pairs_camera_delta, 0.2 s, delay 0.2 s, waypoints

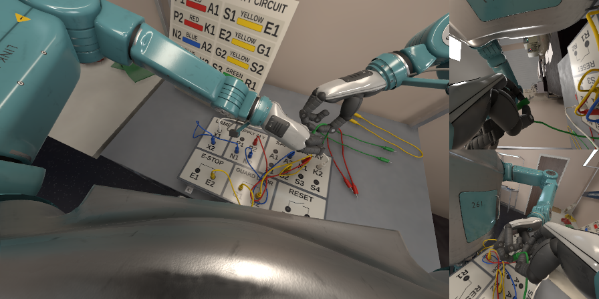R 200 -41 341, -21 77 60, -96 -27 1, 0, tips 18 37 106, 19 55 108, 7 44 75. L 211 -22 353, 87 8 48, -34 -60 72, 1, tips 18 -35 106, 19 -56 107, 6 -45 62. Base. Camera 1354, 0 -44 -90

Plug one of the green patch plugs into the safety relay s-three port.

R: position x=+0 y=+0 z=+0 thumb thumb_x=+0 thumb_y=+4 thumb_z=+0 index index_x=+0 index_y=+0 index_z=-1 middle middle_x=-1 middle_y=+0 middle_z=+1 | L: position x=+0 y=-1 z=+0 grip=-1 thumb thumb_x=+1 thumb_y=-7 thumb_z=-3 index index_x=+1 index_y=+6 index_z=-3 middle middle_x=+0 middle_y=+1 middle_z=+1 | base forward=+0 left=+0 turn_left=+0.0
